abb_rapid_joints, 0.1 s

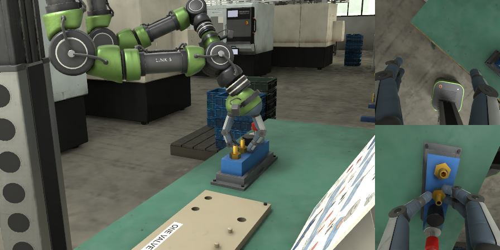R joints -12 -1 91 -22 -57 -143, 517 -164 80, -1 1 -100, -95 31 1, 18, tips 0 -19 144, 12 16 146, -12 16 145. L joints 12 -4 116 40 -95 84, 507 236 219, 37 7 -93, 8 -100 -4, 126, tips 0 75 145, 12 -74 147, -12 -74 147. Torso joints 831. Base. Camera 376 -1107 397, 0 97 -26, 100 -1 -3
T_ROB_R: MoveAbsJ [-11.9,-0.5,91.2,-22.2,-56.9,-143.5], vmax, fine, tool0;
T_ROB_R: g_MoveTo 17.6;
T_ROB_R: Set_thumb [0.0,-18.6,144.2];
T_ROB_R: Set_index [11.5,16.0,145.5];
T_ROB_R: Set_middle [-11.5,16.4,145.2];
T_ROB_L: MoveAbsJ [11.7,-4.0,116.0,40.1,-94.5,84.2], vmax, fine, tool0;
T_ROB_L: g_MoveTo 126.1;
T_ROB_L: Set_thumb [0.0,75.2,145.4];
T_ROB_L: Set_index [11.5,-74.1,146.5];
T_ROB_L: Set_middle [-11.5,-74.1,146.5];
Set_torso [831.4];
Set_base [0.0,0.0,0.0];

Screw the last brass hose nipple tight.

T_ROB_R: MoveAbsJ [-15.6,3.5,86.6,-36.5,-73.3,-111.9], vmax, fine, tool0;
T_ROB_R: g_MoveTo 2.9;
T_ROB_R: Set_thumb [0.0,0.2,136.5];
T_ROB_R: Set_index [11.5,3.4,140.6];
T_ROB_R: Set_middle [-11.5,3.9,140.5];
T_ROB_L: MoveAbsJ [11.8,-4.1,116.1,40.1,-94.5,84.1], vmax, fine, tool0;
Set_base [-0.1,-0.1,0.0];
